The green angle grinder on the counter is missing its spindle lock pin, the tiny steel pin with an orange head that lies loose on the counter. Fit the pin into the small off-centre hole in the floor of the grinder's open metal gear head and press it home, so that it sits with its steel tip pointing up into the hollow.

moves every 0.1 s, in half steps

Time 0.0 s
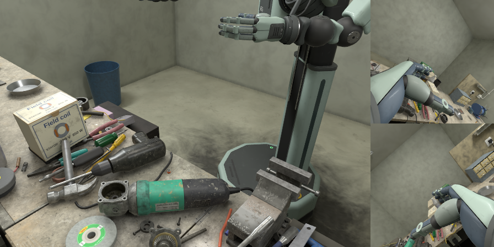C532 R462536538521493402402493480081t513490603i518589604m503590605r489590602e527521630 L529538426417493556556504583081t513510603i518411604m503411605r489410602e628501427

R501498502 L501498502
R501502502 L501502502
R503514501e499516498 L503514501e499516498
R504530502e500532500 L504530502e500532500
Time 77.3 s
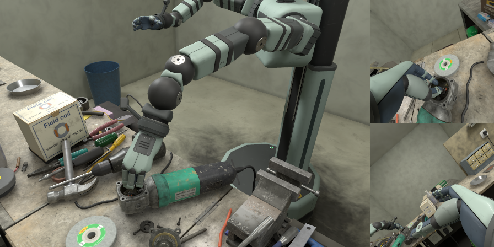C532 R462564538521493402402493480081t513490603i518589604m503590605r489590602e527549630 L471609361477597506523499597000t512471604i514453605m505463562r492466555e540550431

L502502503
L502502503i500499500r500501500
L502502503t500499500
L502504503
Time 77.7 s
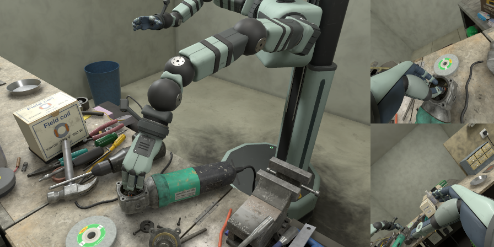C532 R462564538521493402402493480081t513490603i518589604m503590605r489590602e527549630 L471610361477597506523499597001t512471604i513451605m505463563r492466556e540550431

L502504503
L504504502
L504504502
L502504503
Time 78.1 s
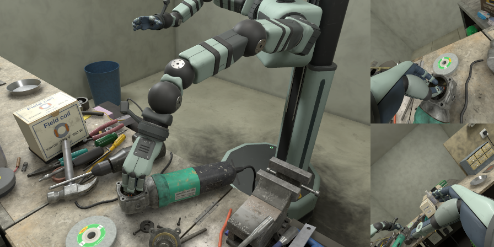C532 R462564538521493402402493480081t513490603i518589604m503590605r489590602e527549630 L471611361477597506523499597001t513470604i513451605m505463563r492467556e540551431

L502504503
L502502503
L502502503
hold
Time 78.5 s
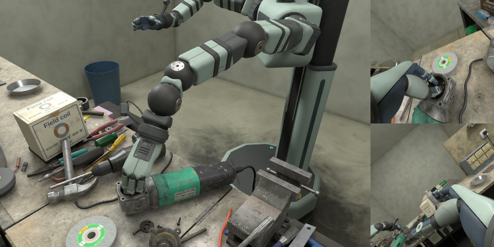C532 R462564538521493402402493480081t513490603i518589604m503590605r489590602e527549630 L470613361477597506523499597001t513470604i513451605m505463563r492467556e540552431

hold
hold
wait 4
L502498503499496496500
L501500504497492492500
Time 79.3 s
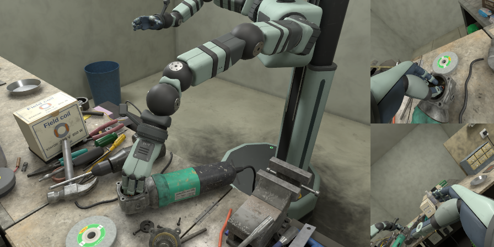C532 R462564538521493402402493480081t513490603i518589604m503590605r489590602e527549630 L471613361478597506522499598001t513470604i513451605m505463563r492467556e539553432

L499502506497492492500
L499502506498492494500
L502502506499496496500
L503502505
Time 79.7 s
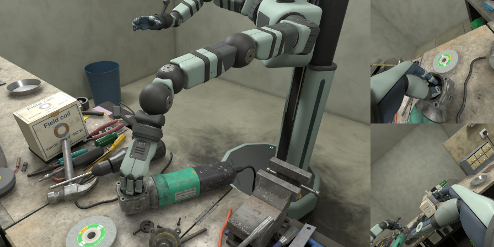C532 R462564538521493402402494480081t513490603i518589604m503590605r489590602e527549630 L470614361483598503517500599001t513470604i513451605m505463563r492467556e535560435

L505500504
hold
hold
L504498502
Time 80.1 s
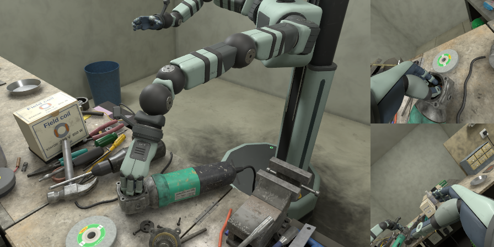C532 R462564538521493402402493480081t513490603i518589604m503590605r489590602e527549630 L470614361483598503517500599001t513470604i513451605m505463563r492467556e535560435

L504500502
L504502502
L504500502
L504500502
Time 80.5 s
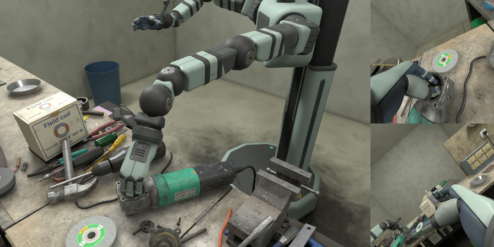C532 R462564538521493402402493480081t513490603i518589604m503590605r489590602e527549630 L470615361483598503517500599001t513470604i513451605m505463563r492467556e535562435

L504502502
L505502504
L505500504
hold
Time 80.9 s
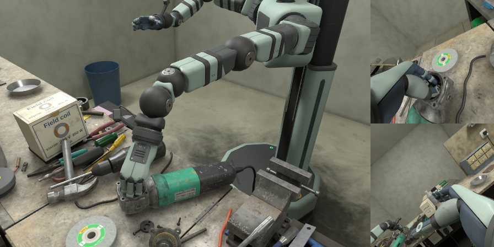C532 R462564538521493402402493480081t513490603i518589604m503590605r489590602e527549630 L470615361483598503517500599000t513470604i513451605m505463563r492467556e535562435

hold
Li500499500
hold
L507498503i499498500
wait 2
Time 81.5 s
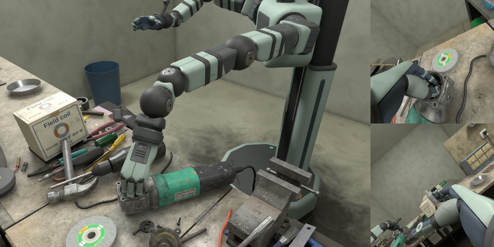C532 R462564538521493402402493480081t513490603i518589604m503590605r489590602e527549630 L470615361483598503517500599001t512471604i513451605m505463563r492467556e535562435

Li499497501
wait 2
L504500502496500501500
L505500504491500501500
hold
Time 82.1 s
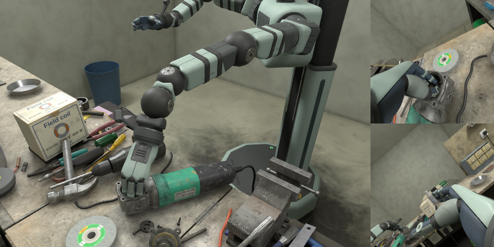C532 R462564538521493402402493480081t513490603i518589604m503590605r489590602e527549630 L470616361483598500517503599001t513470604i513451606m505463563r492467556e535559435

hold
Lt500501500
hold
Li500499500
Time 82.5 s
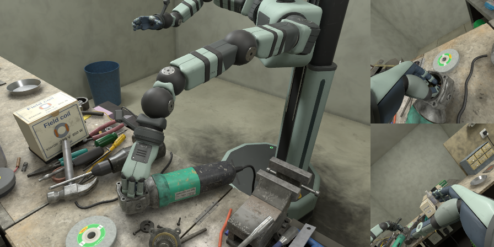C532 R462564538521493402402493480081t513490603i518589604m503590605r489590602e527549630 L470616361482598499517504599001t513470604i513450606m505463563r492467556e535558435

Lt500502501
hold
hold
L502500503
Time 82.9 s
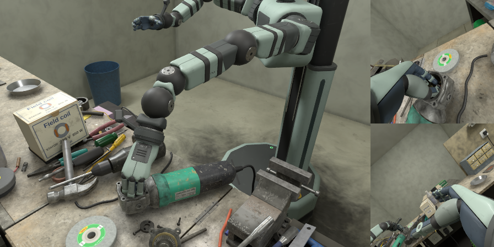C532 R462564538521493402402493480081t513490603i518589604m503590605r489590602e527549630 L470616361482598499517504599001t513471605i513451605m505463563r492467556e535558435

L501500504
hold
hold
hold
L504498502
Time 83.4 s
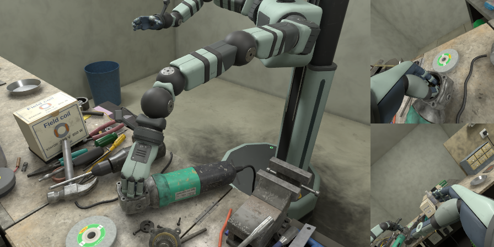C532 R462564538521493402402493480081t513490603i518589604m503590605r489590602e527549630 L470616361482598499517504598001t512470605i513451605m505463563r492467556e535559435

hold
hold
L505496504t500502500
hold
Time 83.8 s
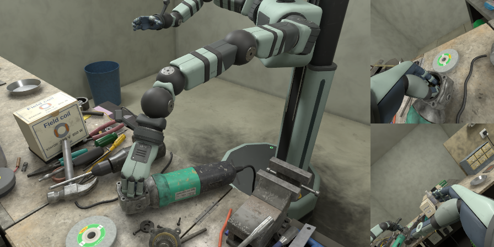C532 R462564538521493402402493480081t513490603i518589604m503590605r489590602e527549630 L470616361482598499517504598001t512471605i513451605m505463563r492467556e535558435

hold
hold
L504498502
hold
L504496502503500501500i499498501
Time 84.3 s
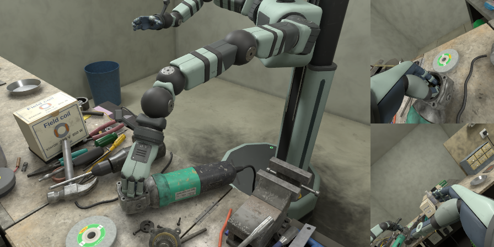C532 R462564538521493402402493480081t513490603i518589604m503590605r489590602e527549630 L470616361482598499517504598001t512471604i513451605m505463563r492467556e535558435

L507494503
hold
L507496503t501501500
L506500501
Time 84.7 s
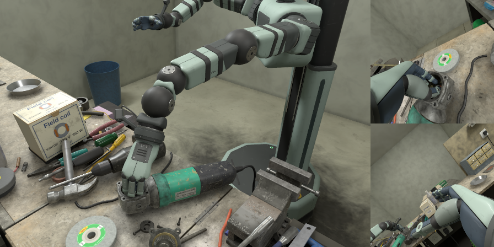C532 R462564538521493402402493480081t513490603i518589604m503590605r489590602e527549630 L470615361482598501517502599003t513472605i513449606m505463563r492467556e536558434

hold
Li500500499
hold
Lt499500500
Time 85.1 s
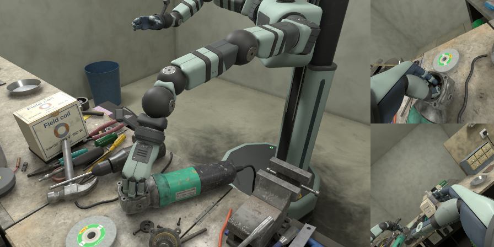C532 R462564538521493402402493480081t513490603i518589604m503590605r489590602e527549630 L471615361482598501517502599001t513472604i513452605m505463563r492467556e536558434

hold
hold
Lt500497499i500501500m500500499
Lt501492498i501505498m500500497r500500498
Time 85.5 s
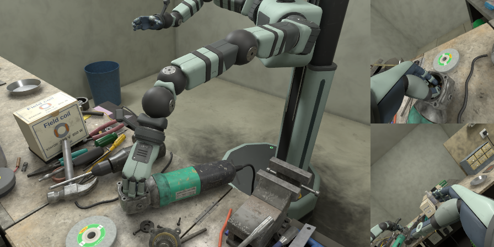C532 R462564538521493402402493480081t513490603i518589604m503590605r489590602e527549630 L471615361482598501517502599000t513471604i514452605m505463563r492467556e536558434

Lt501490497i501508497r500500497
Lt500501501i500497501m500500501r500499500
Lt499503501i499496502m500500501
Lt500502500m500500502r500500502
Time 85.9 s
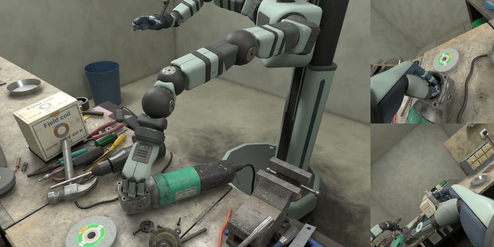C532 R462564538521493402402493480081t513490603i518589604m503590605r489590602e527549630 L471616361482598501517502599000t513470604i513452605m505463562r492466555e536558434

L505498504t500495499i500504499m500500499r499500500
Lt501490497i502508497m500500497r500500497
L503498505t501491498r500500497
L503498505i501506498m500500497
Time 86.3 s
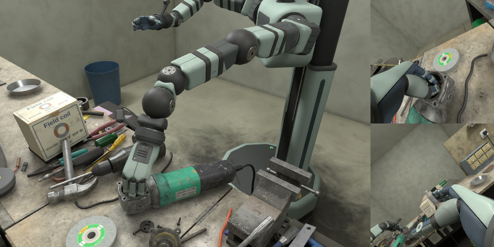C532 R462564538521493402402493480081t513490603i518589604m503590605r489590602e527549630 L471616361482598501517502599000t513467604i514454605m505463559r492466553e536558434

Lm500500497r500500498
Lr500500498
Li501507498m500500497r500500498
hold
Lm500500498r500500498
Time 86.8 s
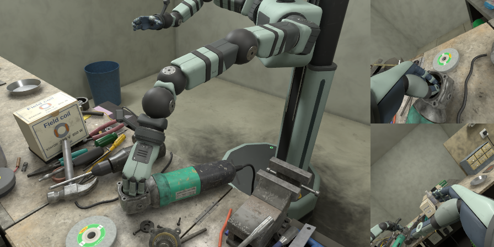C532 R462564538521493402402493480081t513490603i518589604m503590605r489590602e527549630 L471616361482598501517502599000t513466604i514454605m505463556r492466550e536557434

Lm500500498
Lt501495498i501505498r500499498
hold
Lt500496499i500504499
L504494502i500505498m500500501r500499500
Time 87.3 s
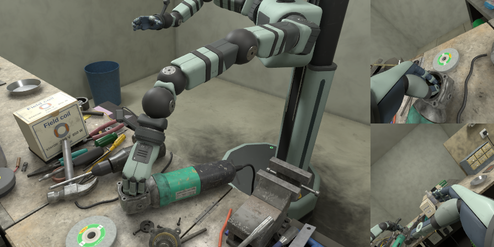C532 R462564538521493402402493480081t513490603i518589604m503590605r489590602e527549630 L471616361482598501517502599000t513467604i514453605m505463554r492465548e536557434

L504490502500498500500t501494498i501507497m500499500
L505486504499494503500i501506498
L505484504499488506500t501494498
L505484504499480513500t501493498i501506498
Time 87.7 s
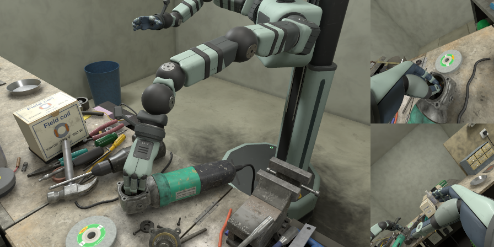C532 R462564538521493402402493480081t513490603i518589604m503590605r489590602e527549630 L471613361479598499510503599000t513466604i514453605m505462554r492464548e536556435

L505488504499472516500i501507497m500500499r500500499
L505492504498470518500i501507498
L502496503498470518500t501494498i501506498
L502498503498468518500
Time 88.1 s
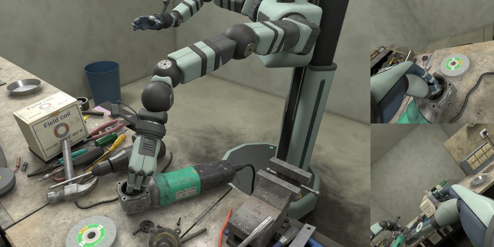C532 R462564538521493402402493480081t513490603i518589604m503590605r489590602e527549630 L470612360468594492487504599000t513466604i514453605m505462553r492464547e535555436

L502500503497468517500t501495498i501505498m500500501r500500501
L502502503497474514500t500496499i500504499m500501502
L503502505498480511500t500497499i500503499r500500502
L505500504t500496499i500504499m500501502
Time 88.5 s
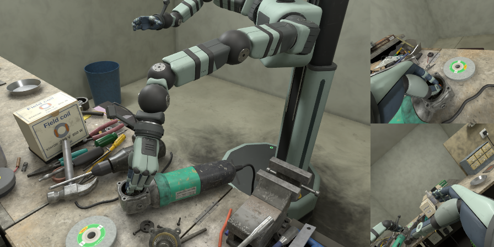C532 R462564538521493402402494480081t513490603i518589604m503590605r489590602e527549630 L470613360461591484470504595000t513467604i513453605m505463555r492464548e532559438

hold
Lt501497499i501503499r500501501
Lt501498499m500500501r500501502
L504498502501500502500i500502499m500500502
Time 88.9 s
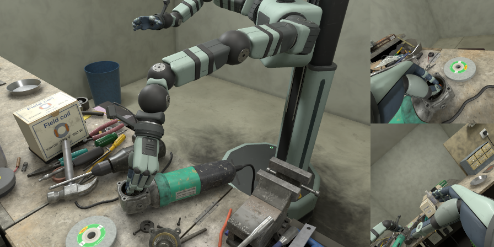C532 R462564538521493402402493480081t513490603i518589604m503590605r489590602e527549630 L470613360461591484469504595000t513467604i514453605m505463556r492465550e532559439

Lt500499500i500501500r500500502
L504500502t500496499i500504499
L499502503t501493498i501507498r500500499
L498502504t501494498i501506498m500500498
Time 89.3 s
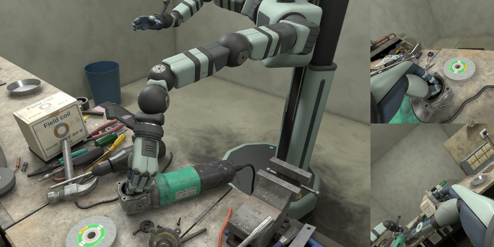C532 R462564538521493402402493480081t513490603i518589604m503590605r489590602e527549630 L469613360461591484469503595000t513467604i514453605m505463558r492465551e532561439

L498502504t501496499i501504499e493530507
Lt500497499i500503499m500500499e495528506
Lt500498499i500502499m500500501r500500501
L505498504i500501499m500500502
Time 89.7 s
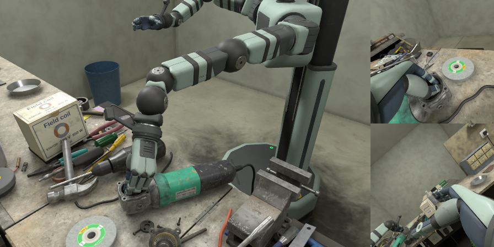C532 R462564538521493402402493480081t513490603i518589604m503590605r489590602e527549630 L469614360461590484469503595000t513467604i513453605m505463557r492465551e531565440

Lt500499500m500500502r500500502
Lt500497499i500503499m500500502
Lt501493498i501507498m500500501
Lt501492497i501508497m500500498r500500498
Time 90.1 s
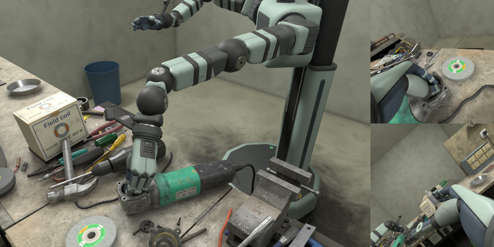C532 R462564538521493402402493480081t513490603i518589604m503590605r489590602e527549630 L469614360461591484469503595000t513467604i514453605m505463559r492465552e531565440

hold
Lt501493498i501507498
L507496503m500500497r500500498
Lr500499498
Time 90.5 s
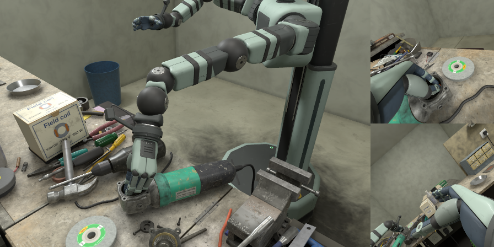C532 R462564538521493402402493480081t513490603i518589604m503590605r489590602e527549630 L469614360460590484469503595000t513466604i514453605m506463556r492465550e531565440

hold
Lt501495498i501505498m500499499
Lt500497499i500503499m500500501
L505498504t500498499i500502499m500500502r500501502
Lt500498500i500501500m500501503r500501503
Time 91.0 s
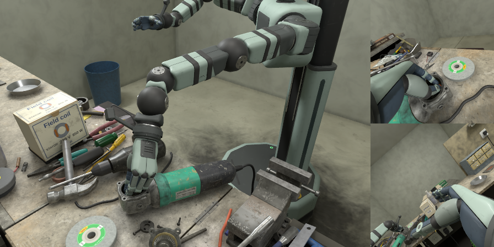C532 R462564538521493402402493480081t513490603i518589604m503590605r489590602e527549630 L469614360460590484469503595000t513467604i513453605m506463555r492465549e531565439

L504500502m500500503r500501503
L504502502i500503499
Li500502499m500500502r500500501
L505500504i500502499r500500501
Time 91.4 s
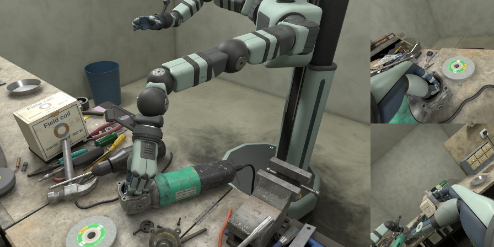C532 R462564538521493402402493480081t513490603i518589604m503590605r489590602e527549630 L469614360461591484469503595000t513466604i513453605m506463558r492466552e531566440

Lr500500502
L504500502t500499500m500500501
L504500502
Li500501500m500500502
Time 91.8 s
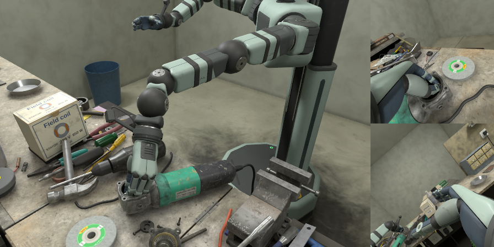C532 R462564538521493402402493480081t513490603i518589604m503590605r489590602e527549630 L469615360461590484469503595000t513466605i514453605m506463559r492466553e531566440

hold
Lr500500501
hold
Lt500500499i500501500
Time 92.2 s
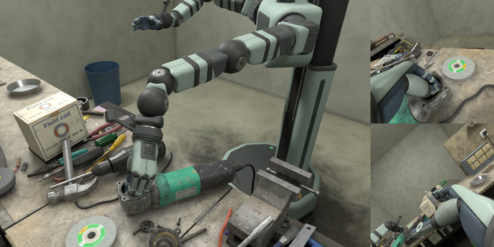C532 R462564538521493402402493480081t513490603i518589604m503590605r489590602e527549630 L469615360461590484469503595000t513466605i513453606m506463561r492466554e531566440

L507498503t500500499
L508498504t500501500i500499500r500500499
L509496503
L511496505t500501501i500498500
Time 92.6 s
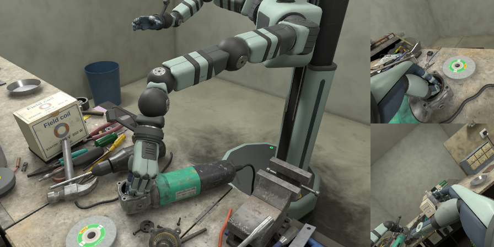C532 R462564538521493402402493480081t513490603i518589604m503590605r489590602e527549630 L469615360460590484469503595000t513467604i513452606m506463561r492466553e532564439

L511494505t500502500i500498500
L511494505t500503500i500499500r500500501
L509494503t500502500m500500501
L506494505r500500502
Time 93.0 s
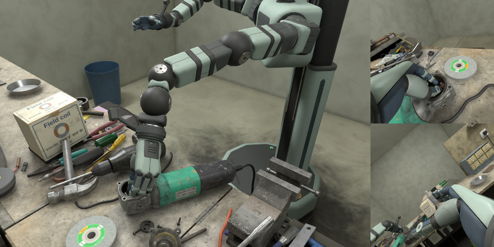C532 R462564538521493402402493480081t513490603i518589604m503590605r489590602e527549630 L470614360460590484469503595000t512469605i513451606m506463561r492466554e533560438

L505496504
hold
hold
hold
L505490504
